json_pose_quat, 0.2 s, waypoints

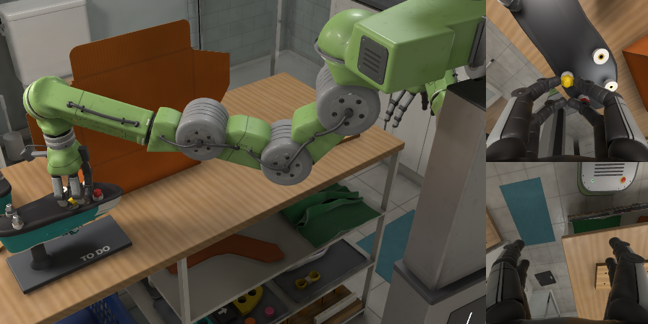R 416 -342 113, 0 0 -100, 0 100 0, 126, tips 18 -74 147, 18 74 147, -18 74 147, -18 -74 147. L 387 661 190, -4 -6 -100, 87 -50 0, 17, tips 18 16 147, 18 -17 147, -18 -7 143, -18 9 143. Base. Camera -613 790 982, 71 -38 -59, -47 -88 1
{"right": {"position": [0.416, -0.342, 0.113], "rotation": [0.001, 0.000, -1.000, 0.001], "gripper": 0.126, "thumb": [0.018, -0.074, 0.147], "index": [0.018, 0.074, 0.147], "middle": [-0.018, 0.074, 0.147], "ring": [-0.018, -0.074, 0.147]}, "left": {"position": [0.387, 0.661, 0.190], "rotation": [0.018, 0.865, 0.501, -0.032], "gripper": 0.017, "thumb": [0.018, 0.016, 0.147], "index": [0.018, -0.017, 0.147], "middle": [-0.018, -0.007, 0.143], "ring": [-0.018, 0.009, 0.143]}, "base": [0.000, 0.000, 0.000]}

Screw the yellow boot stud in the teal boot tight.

{"left": {"position": [0.394, 0.659, 0.194], "rotation": [0.024, 0.737, 0.675, -0.028], "gripper": 0.022, "thumb": [0.018, 0.019, 0.147], "index": [0.018, -0.020, 0.146], "middle": [-0.018, -0.011, 0.144], "ring": [-0.018, 0.012, 0.144]}}
